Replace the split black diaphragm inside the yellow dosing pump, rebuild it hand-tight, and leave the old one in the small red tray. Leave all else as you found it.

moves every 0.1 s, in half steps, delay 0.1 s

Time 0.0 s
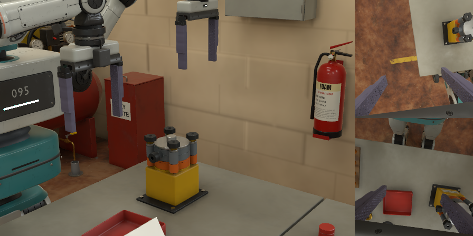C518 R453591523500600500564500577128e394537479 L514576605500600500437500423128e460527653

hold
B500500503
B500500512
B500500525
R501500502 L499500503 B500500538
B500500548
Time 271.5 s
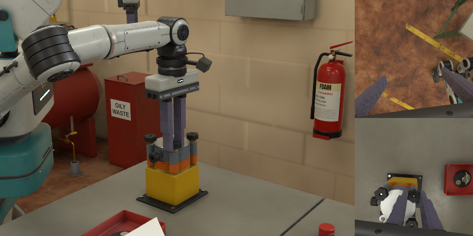C518 R496609530500600500423500436026e443544477 L463576687500600500500500400128e390527689

R500500500500590500500
R500500500500566500500
R500500500500536500500
hold
hold
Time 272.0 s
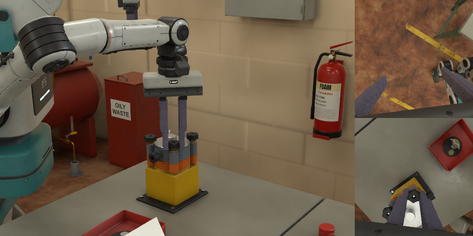C518 R496609530500600500401500489026e442540479 L463576687500600500500500400128e390527689

R500500500500524500500
R500500500500542500500
R500500500500548500500
R500500500500546500500
R500500500500532500500
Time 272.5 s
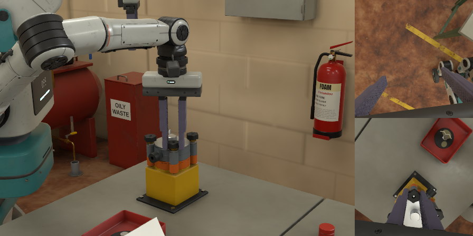C518 R496609530500600500401500516026e441539479 L463576687500600500500500400128e390527689

hold
hold
R500500500500504500516
hold
hold
hold
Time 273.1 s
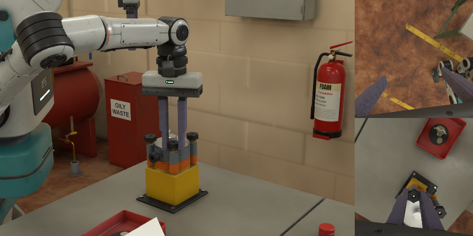C518 R496609530500600500403500524026e441538480 L463576687500600500500500400128e390527689

hold
hold
R500484500
R499466503500496500500
R497452512500472500500
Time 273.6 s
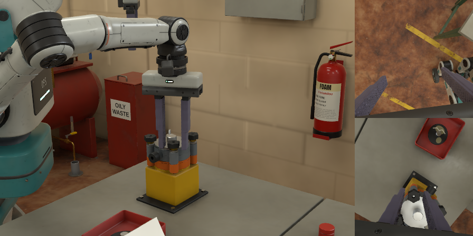C518 R496608530500600500403500525042e440538480 L463576687500600500500500400128e390527689

R493452525500444500500
R492474541500420500500e512496521
R490498557500404500500
R485514575500396500500
R480522588500392500500
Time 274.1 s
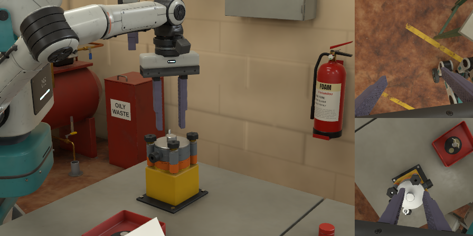C518 R495600539500600500405500468042e443536485 L463576687500600500500500400128e390527689

R480522594500390500500
R481522591500390500500
R484528582502390499500
R485534570502392499500e526524543
R487544560500394500500
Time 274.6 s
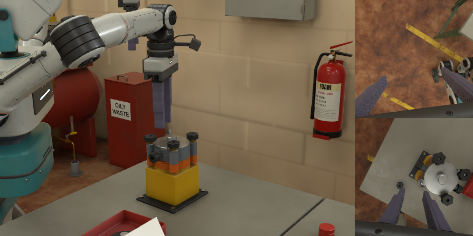C518 R489606563500600499480499402042e453543498 L463576687500600500500500400128e390527689

R490556551500394500500
R492572536503392501500
R496584521503390501500
R498590510500392500500
R499590503500396500500e518552496
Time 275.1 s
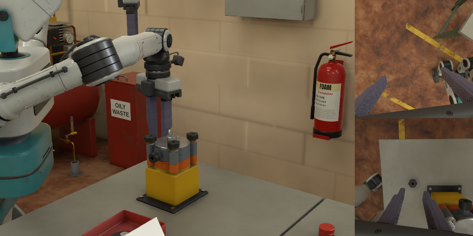C518 R487623575500600500574500433042e460555505 L463576687500600500500500400128e390527689

R500572500502418499500
R500548500502446499500
R500522500500474500500
R502506499
R500500500500500500500
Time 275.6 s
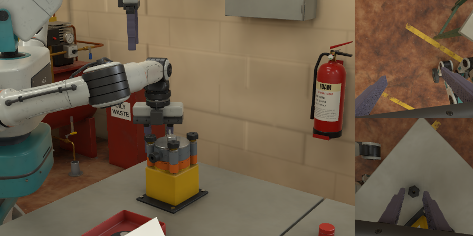C518 R487640576500600500600500492042e463565505 L463576687500600500500500400128e390527689

hold
R500502500
R500510500500502500500
R500522500500504500500
R498526501500506500500
R498526501
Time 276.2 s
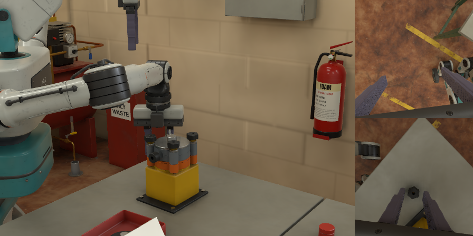C518 R487642576500600500600500491042e464566505 L463576687500600500500500400128e390527689

R501516502500502500500
hold
hold
R499498498500500500460
R500500500500500500460
R500500500500500500460
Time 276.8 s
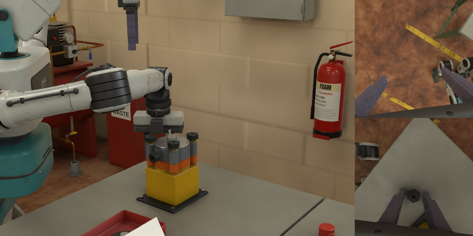C518 R487646576500600500599500488042e464568505 L463576687500600500500500400128e390527689

R500500500500500500460
hold
hold
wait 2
R500486500500496500500
R500466500500484500500
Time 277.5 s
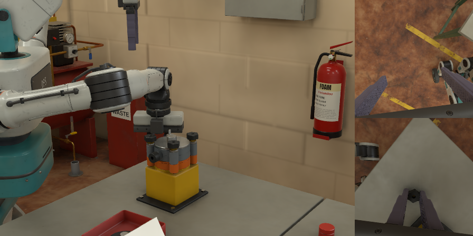C518 R487646576500600500599500489026e464568505 L463576687500600500500500400128e390527689

R500440500500454500500
R501418497500422500500
R503408492500404500500
R505408487498400501500
R507412477498400501500
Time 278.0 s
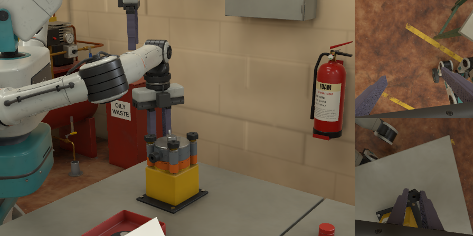C518 R487626575500600500587499549026e462562504 L463576687500600500500500400128e390527689

R511418466500398500500
R516424453500398500500e489482476
R520430445498398501500e484476474
R520442445498400501500e481466476
R517456451500406500500e478464475
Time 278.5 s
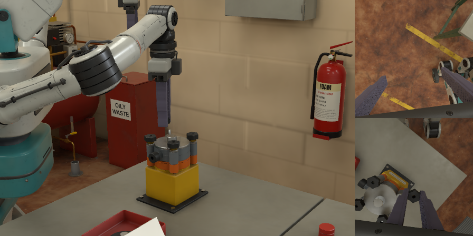C518 R491604563500600500509500600026e459556498 L463576687500600500500500400128e390527689

R513482461499418498500e486482478
R510510474499434498500e498506481
R507524486498456501500
R503524497498476501500
R500514500
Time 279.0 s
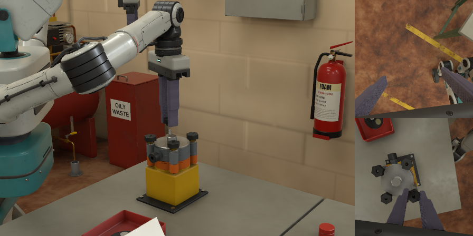C518 R494603555500600500450500587026e457553493 L463576687500600500500500400128e390527689

R500504500500498500500
hold
hold
R498502501
R500506500
R500508500
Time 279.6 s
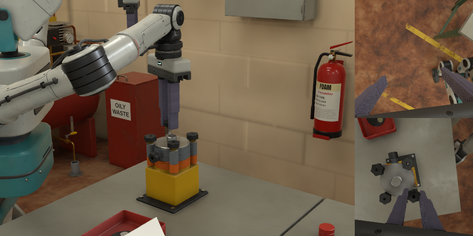C518 R494605555500600500448500586026e457554492 L463576687500600500500500400128e390527689

R500508500
R500510500
R500510500
R500510500
R500508500
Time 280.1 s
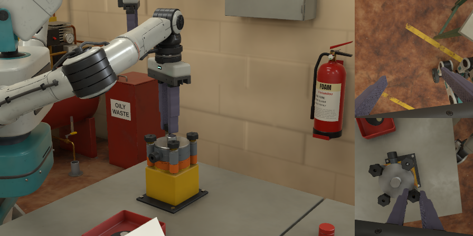C518 R494607555500600500448500586026e457556492 L463576687500600500500500400128e390527689

R500506500
hold
hold
R500504500500548500500
R500504500500596500500
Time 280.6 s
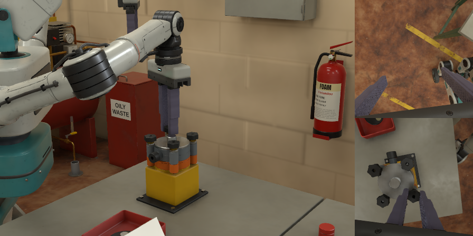C518 R494608555500600500452500588026e458556492 L463576687500600500500500400128e390527689

R500504500500614500500e491482500
R500504500500616500500
R500504500500616500500
R500504500500616500500
R500504500500616500500e490478502
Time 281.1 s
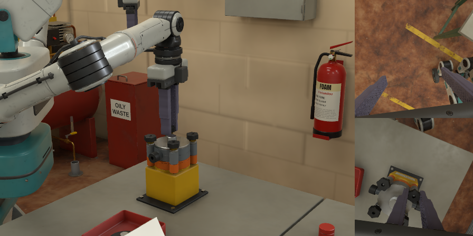C518 R494608555500600500554500584026e456552492 L463576687500600500500500400128e390527689

R500504500500616500500
R500504500500616500500
R500504500500614500500
R500504500500614500500e487474506
R500504500500616500500
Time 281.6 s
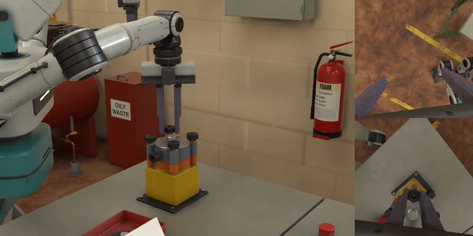C518 R494608556500600500600500491026e453547492 L463576687500600500500500400128e390527689

R500504500500616500500
R500504500500616500500
R500504500500616500500e487474510
R500504500500614500500
R500504500500614500500
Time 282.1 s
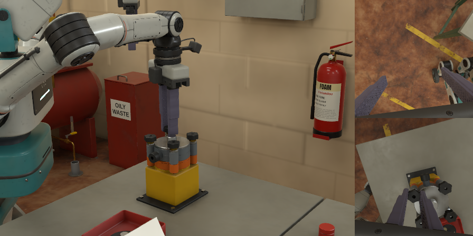C518 R494608555500600500537500407026e450540495 L463576687500600500500500400128e390527689

R500504500500616500500e482474514
R500504500500616500500
R500504500501614502500
R500504500500614500500
R500504500500616500500
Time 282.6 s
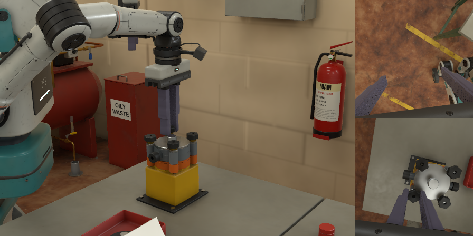C518 R494608555500600500435500424026e446533499 L463576687500600500500500400128e390527689

R500504500500616500500e491488510
R500504500500606500510e500500500
R500504500500566500500
R500504500500524500500
hold
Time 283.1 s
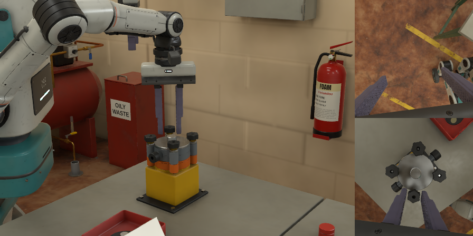C518 R494609555500600500400500497036e444530501 L463576687500600500500500400128e390527689

hold
hold
R500500500500452500500
R500500500500402500500
R500500500500386500500
R500500500500386500500
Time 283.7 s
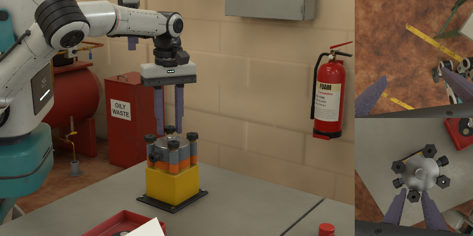C518 R494609555500600500407500463036e445533499 L463576687500600500500500400128e390527689

R500500500500386500500
R500500500500386500500
R500500500500386500500
R500500500500386500500e511520491
R500500500500386500500
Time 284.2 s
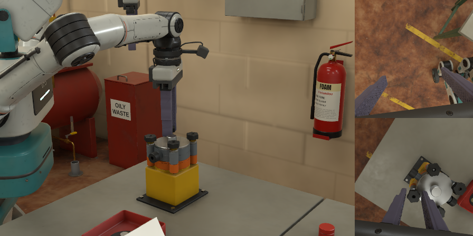C518 R494609555500600500490500400036e450541494 L463576687500600500500500400128e390527689

R500500500500386500500
R500502500500386500500
R500500500500386500500e508520494
R500500500500386500500
R500500500500386500500
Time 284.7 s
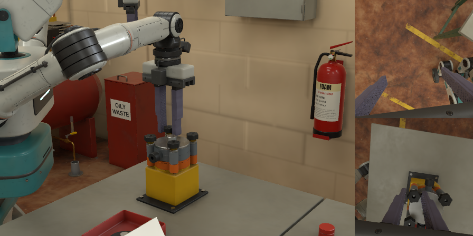C518 R494609555500600500584500445036e453547492 L463576687500600500500500400128e390527689

R500500500500386500500
R500500500500386500500e508514499
R500500500500386500500
R500500500500386500500
R500502500498386501500
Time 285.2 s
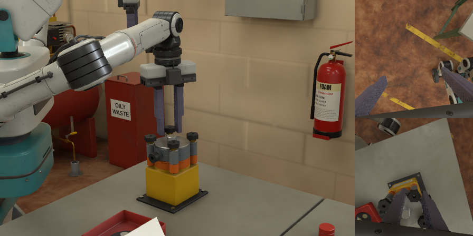C518 R494609555501600500587499549036e456552491 L463576687500600500500500400128e390527689

R500500500500386500500
R500500500500386500500e504512500
R500500500500386500500
R500500500500384500500
R500500500499392498464
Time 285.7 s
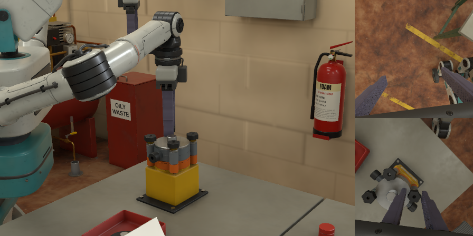C518 R494609555500600501497499600036e458557491 L463576687500600500500500400128e390527689

R500500500499434498500
R500500500498478501500
hold
hold
hold
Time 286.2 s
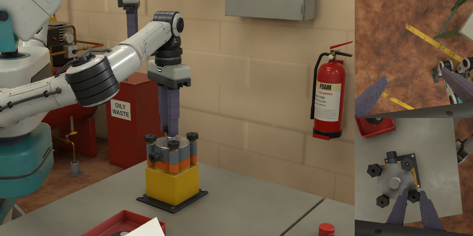C518 R494609555500600500448500585026e459559492 L463576687500600500500500400128e390527689

R500500500500508500500
R500500500500548500500
R500500500500592500500e493482499
R500500500500612500500
R500500500500614500500
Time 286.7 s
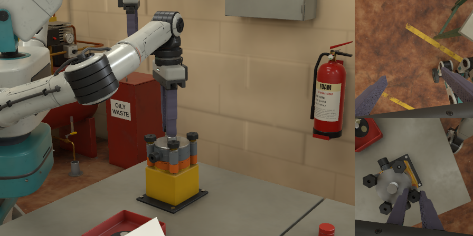C518 R494609555500600500482500598026e458558492 L463576687500600500500500400128e390527689

R500500500500614500500
R500500500500614500500e491480500
R500500500500614500500
R500500500500614500500
R500500500500614500500
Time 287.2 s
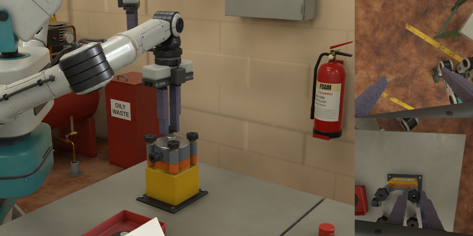C518 R494609556500600500579500562026e456553492 L463576687500600500500500400128e390527689

R500500500500614500500e490478502
R499500498500616500500
R499500498500616500500
R499500498500614500500
R499500498500614500500e489476505
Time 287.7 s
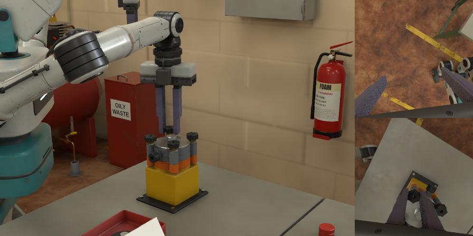C518 R494609556500600500591500459026e454548492 L463576687500600500500500400128e390527689

R500500500500614500500
R500500500500614500500
R500500500500614500500
R500500500500614500500e484474509
R500500500500616500500
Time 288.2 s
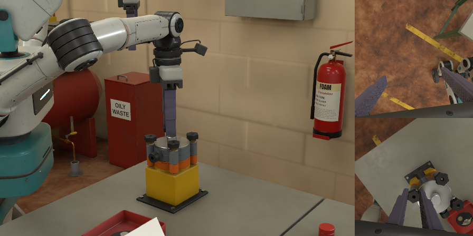C518 R494609555500600500506500400026e451542494 L463576687500600500500500400128e390527689

R500500500500616500500
R500500500500614500500
R500500500500614500500e480472515
R500500500500614500500
R500500500500606500510
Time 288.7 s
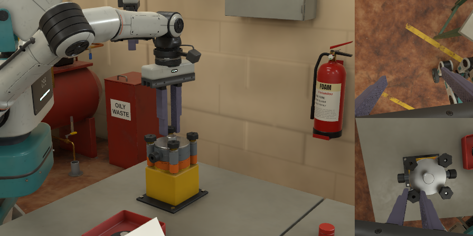C518 R494609555500600500414500449026e446535498 L463576687500600500500500400128e390527689

R500500500500566500500
R500500500500522500500
hold
R500500500500500500500
hold
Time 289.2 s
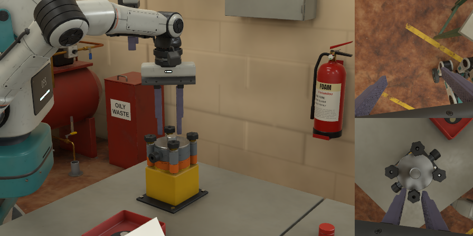C518 R494609555500600500400500498036e444532500 L463576687500600500500500400128e390527689

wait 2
R500500500500452500500
R500500500500402500500
R500502500500386500500e514522483
R500500500500386500500
R500500500500386500500
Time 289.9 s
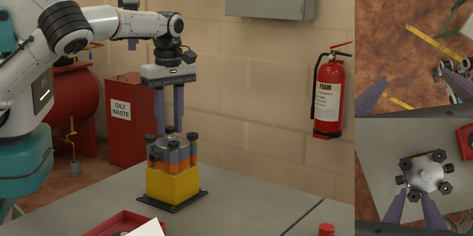C518 R494609555500600500417500444036e447535497 L463576687500600500500500400128e390527689

R502500499500386500500
R500500500500386500500
R500500500500386500500
R500500500500386500500e509520491
R500500500500386500500
